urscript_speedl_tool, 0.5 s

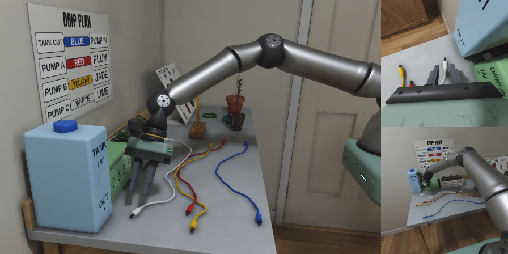R -119 369 649, -20 86 -46, -92 0 39, 26. Base. Camera 435, 1 30 95, 100 -2 0

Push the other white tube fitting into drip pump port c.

speedl(in_tool([-0.024, 0.002, 0.076, -0.02, -0.16, 0.06]), a=5)
rq_move(194)
set_base([0.000, 0.000, 0.000])
